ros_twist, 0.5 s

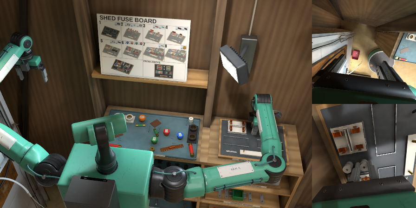R 575 -617 47, 0 0 -100, -100 2 0, 23. L 499 476 342, 0 0 -100, 0 -100 0, 110. Base. Camera -673 -312 1387, 71 12 -69, 15 -99 -2

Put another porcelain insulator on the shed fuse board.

right_twist: {linear: {x: -0.002, y: 0.002, z: -0.027}, angular: {x: 0.00, y: 0.00, z: 0.00}}
right_gripper: {position: 0.000}
left_twist: {linear: {x: -0.001, y: 0.003, z: -0.001}, angular: {x: 0.00, y: 0.00, z: 0.00}}
left_gripper: {position: 0.110}
cmd_vel: {linear: {x: 0.000, y: 0.000}, angular: {z: 0.000}}
